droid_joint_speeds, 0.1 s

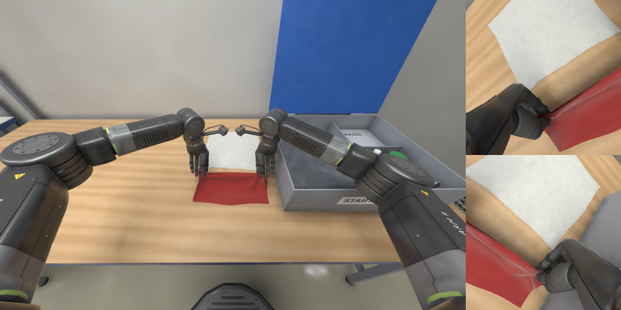R joints 83 26 -76 79 75 -94 51, 517 -108 50, -57 0 -82, 82 0 -57, 0, tips 15 39 124, 22 51 126, 4 49 125, -13 47 122, -28 49 110. L joints 95 27 -96 79 88 -82 52, 517 116 50, -57 0 -82, -82 0 57, 0, tips 17 -41 123, 22 -52 126, 4 -46 125, -13 -47 122, -28 -49 109. Torso joints 234. Base. Head 0 38. Camera 128 0 526, 72 0 -69, 0 -100 0

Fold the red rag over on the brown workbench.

[-0.01, -0.17, -0.01, -0.43, 0.00, 0.05, -0.25, 1.00, 0.000, 0.000, 0.000, 0.000, 0.000, 0.000, 0.000, 0.000, 0.000, 0.000, 0.000, 0.000, 0.000, 0.000, 0.000, -0.09, -0.19, 0.02, -0.45, 0.05, -0.02, -0.27, 1.00, 0.000, 0.000, 0.000, 0.000, 0.000, 0.000, 0.000, 0.000, 0.000, 0.000, 0.000, 0.000, 0.000, 0.000, 0.000, 0.000, 0.000, 0.000, 0.00, 0.00, 0.00]
